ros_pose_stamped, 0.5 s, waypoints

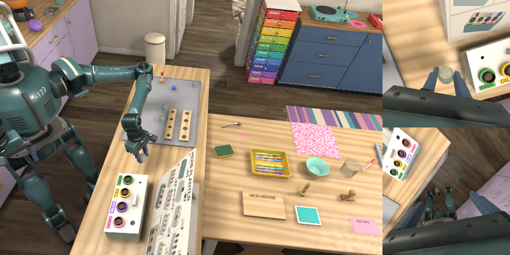R 383 -165 378, 0 0 -100, 0 -100 0, 110. L 465 254 118, 20 3 -98, 17 -98 0, 36. Base. Camera 1055 -180 1084, -42 55 -72, 74 66 7
right_pose: {position: {x: 0.3829, y: -0.1647, z: 0.3778}, orientation: {x: -1.000, y: 0.000, z: 0.000, w: 0.000}}
right_gripper: {position: 0.1100}
left_pose: {position: {x: 0.4654, y: 0.2535, z: 0.1175}, orientation: {x: -0.991, y: -0.088, z: -0.099, w: 0.006}}
left_gripper: {position: 0.0359}
base: {forward: 0.0000, left: 0.0000, turn_left: 0.000}

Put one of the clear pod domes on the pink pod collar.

right_pose: {position: {x: 0.3829, y: -0.1647, z: 0.3776}, orientation: {x: -1.000, y: 0.001, z: 0.000, w: 0.001}}
left_pose: {position: {x: 0.5622, y: 0.0898, z: 0.1414}, orientation: {x: -0.995, y: -0.005, z: -0.099, w: -0.003}}
left_gripper: {position: 0.0342}
base: {forward: -0.0002, left: -0.0001, turn_left: 0.000}
